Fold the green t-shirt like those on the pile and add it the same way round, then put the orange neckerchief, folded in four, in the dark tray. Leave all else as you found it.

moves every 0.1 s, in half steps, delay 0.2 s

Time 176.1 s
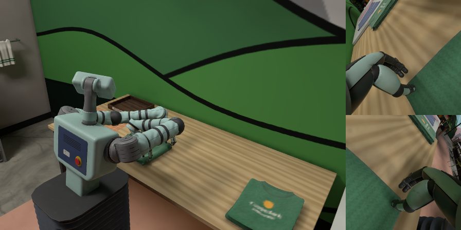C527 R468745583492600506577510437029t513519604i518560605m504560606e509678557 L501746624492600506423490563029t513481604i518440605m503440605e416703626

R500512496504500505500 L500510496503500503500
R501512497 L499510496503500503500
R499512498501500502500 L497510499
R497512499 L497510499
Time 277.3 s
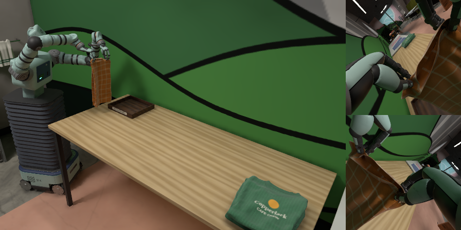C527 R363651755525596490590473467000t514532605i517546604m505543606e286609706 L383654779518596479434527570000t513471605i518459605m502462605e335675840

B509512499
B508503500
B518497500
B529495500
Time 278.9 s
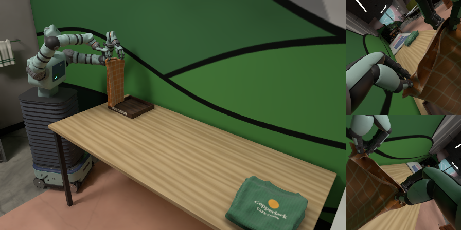C527 R386650755526596490590472467000t514532605i517546604m505543606e308609707 L406653779518596480435527571000t513471605i518459605m502462605e357675840

hold
hold
hold
hold
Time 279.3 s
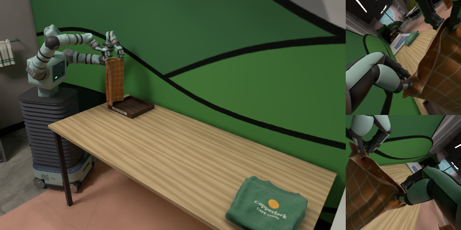C527 R384649755526596490590472467000t514532605i517546604m505543606e308609707 L405652780519596480435528571000t513471605i518459605m502462605e357675841

hold
hold
hold
hold
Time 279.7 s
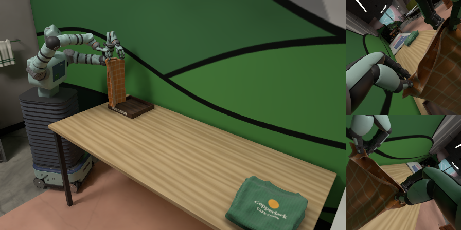C527 R385650755526596490590472467000t514532605i517546604m505543606e308609707 L406653779518596480435527571000t513471605i518459605m502462605e357675841

hold
hold
hold
hold
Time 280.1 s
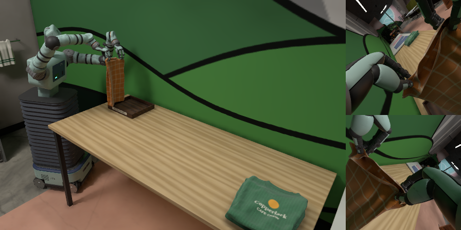C527 R385650755526596490590472467000t514532605i517546604m505543606e308609707 L406653779519596480435528571000t513471605i518459605m502462605e357675841

hold
hold
hold
hold
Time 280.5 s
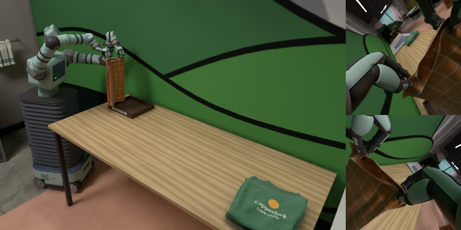C527 R385650755526596490590472467000t514532605i517546604m505543606e308609707 L406653779519596480435528571000t513471605i518459605m502462605e357675841

hold
hold
hold
hold
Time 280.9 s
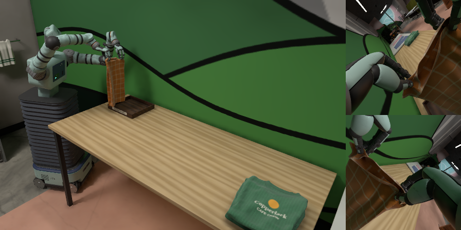C527 R385650755526596490590472467000t514532605i517546604m505543606e308609707 L406653779518596480435528571000t513471605i518459605m502462605e357675841

hold
hold
hold
R498498501
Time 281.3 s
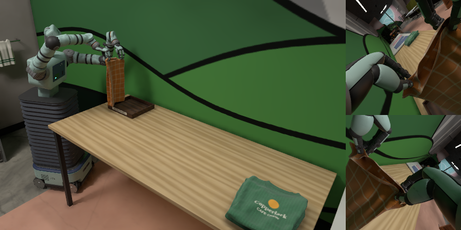C527 R385650755526596490590472467000t514532605i517546604m505543606e308609707 L406653779519596480435528571000t513471605i518459605m502462605e357675841

R500498506 L500496506
R505496513 L504496516
R507496519 L504496522
R507498523 L506498526
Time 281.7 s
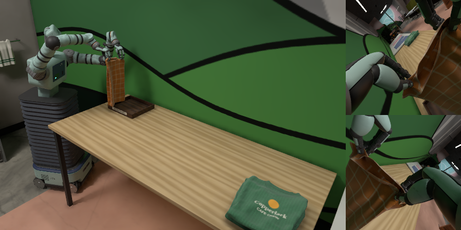C527 R386650756526596490590472467000t514532605i517546604m505543606e309609708 L406653780519596480435528571000t513471605i518459605m502462605e357675841

R508496527 L507496529
R509496529 L508496531500498500500
R509496529500498500500 L508496531
R509498529 L508496531
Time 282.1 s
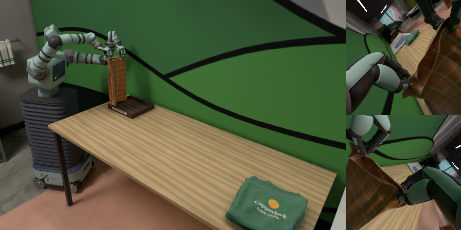C527 R388650762526596490590472467000t514532605i517546604m505543606e311610714 L408653786519596479435528570000t513471605i518459605m502462605e357675845

R506498528 L505496530
R506496528 L505498530
R505496528 L503498531
R502498527501498497500 L503496529
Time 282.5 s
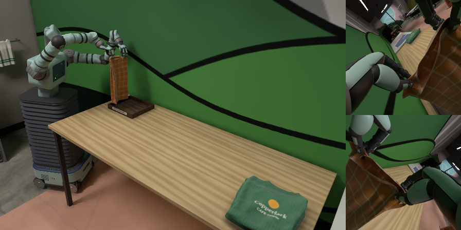C527 R390650769525596490591473468000t514532605i517546604m505543606e313610720 L410653793519596480434528570000t513471605i518459605m502462605e357675849

R501498525 L502496527502498499500
R502498521 L500498523e498508505
R499504520 L497506520
R498512518 L498514518
